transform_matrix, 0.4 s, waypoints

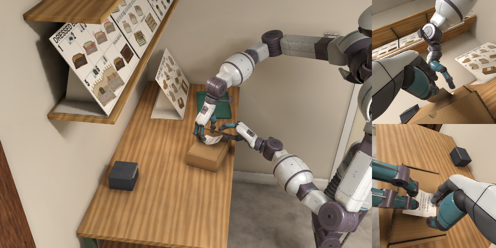R 684 -170 939, -15 -14 -98, 72 67 -20, 41, tips 21 28 153, 30 89 155, 6 90 155. L 598 -126 971, 80 -35 -48, -44 18 -88, 18, tips 21 -47 153, 31 -87 159, 6 -85 155. Base. Camera 699 1495 2149, 5 -82 -57, -100 -5 0
right matrix: -0.680 0.718 -0.149 0.684 0.733 0.666 -0.138 -0.170 0.000 -0.203 -0.979 0.939; gripper: 0.041; thumb: 0.021 0.028 0.153; index: 0.030 0.089 0.155; middle: 0.006 0.090 0.155
left matrix: -0.399 -0.444 0.802 0.598 -0.917 0.185 -0.354 -0.126 0.009 -0.877 -0.481 0.971; gripper: 0.018; thumb: 0.021 -0.047 0.153; index: 0.031 -0.087 0.159; middle: 0.006 -0.085 0.155
base: 0.000 0.000 0.000

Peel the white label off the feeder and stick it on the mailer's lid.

right matrix: -0.677 0.719 -0.159 0.684 0.736 0.659 -0.155 -0.173 -0.007 -0.222 -0.975 0.930; gripper: 0.046; index: 0.030 0.100 0.156; middle: 0.006 0.088 0.155
left matrix: -0.399 -0.446 0.801 0.556 -0.917 0.185 -0.354 -0.101 0.010 -0.876 -0.483 0.980; gripper: 0.021; thumb: 0.022 -0.048 0.153; index: 0.030 -0.092 0.159; middle: 0.006 -0.088 0.154
